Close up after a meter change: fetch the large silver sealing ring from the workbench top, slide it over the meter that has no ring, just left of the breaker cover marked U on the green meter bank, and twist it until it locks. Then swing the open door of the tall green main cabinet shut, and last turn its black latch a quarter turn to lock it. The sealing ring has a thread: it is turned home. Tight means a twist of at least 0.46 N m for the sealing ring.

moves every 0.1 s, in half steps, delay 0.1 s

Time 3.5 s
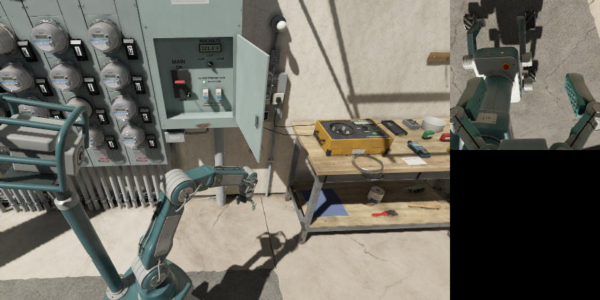C535 R524728451500600500588500452070

B503496501
B505491502
B507486503
B510482504
B512478504
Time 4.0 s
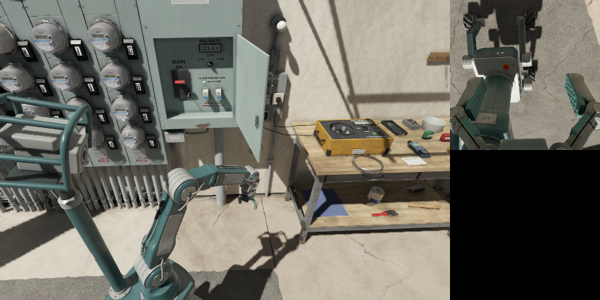C535 R528728453500600500588500453070

B514475505
B516473506
B518470507
B520466507
B521462508
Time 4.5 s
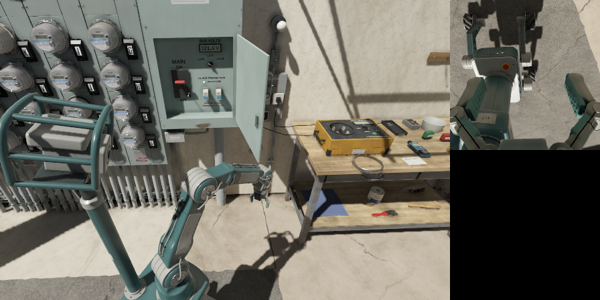C535 R545728455500600500589500455070

B523459509
B525456509
B527454510
B529451511
B530448511
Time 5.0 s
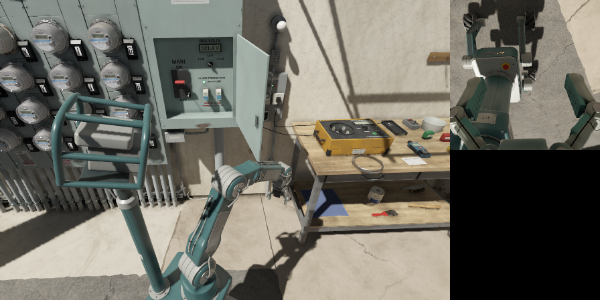C535 R569728460500600500591500458070

B532446511
B533444512
B534442512
B535440513
B536439513
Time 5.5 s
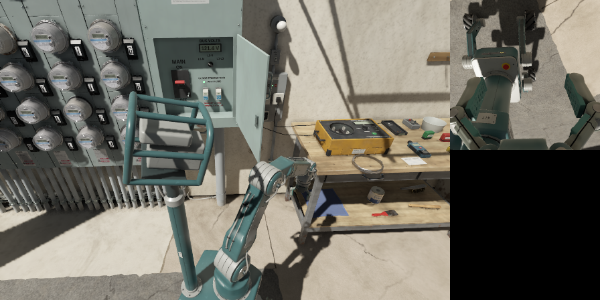C535 R600728468500600500593500462070

B536437513
B537436514
B538435514
B538435514
B538435514
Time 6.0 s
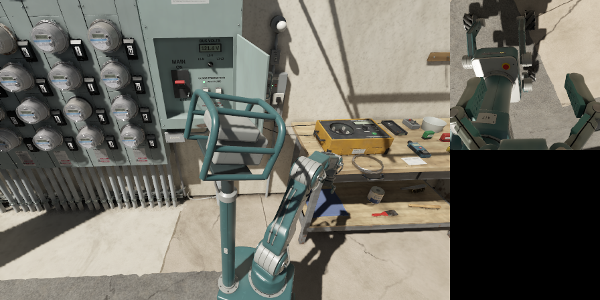C535 R635728479500600500594500467070

B538434514
B539434514
B539434514
B538435514
B537436514
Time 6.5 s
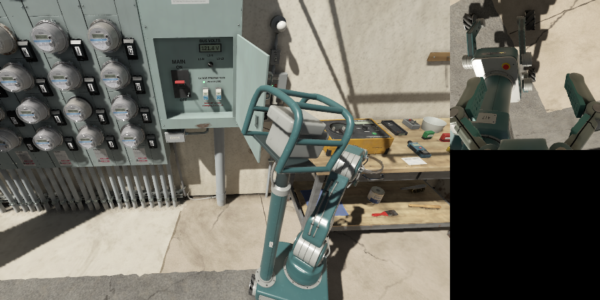C535 R670728492500600500596500472070

B537437514
B537437513
B536439513
B534440513
B533442512
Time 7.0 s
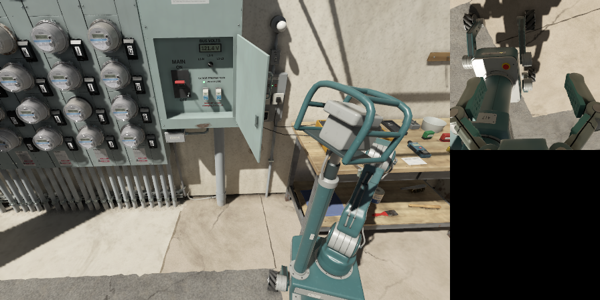C535 R702728506500600500597500477070

B532444511
B532447511
B530449511
B528451511
B526454510
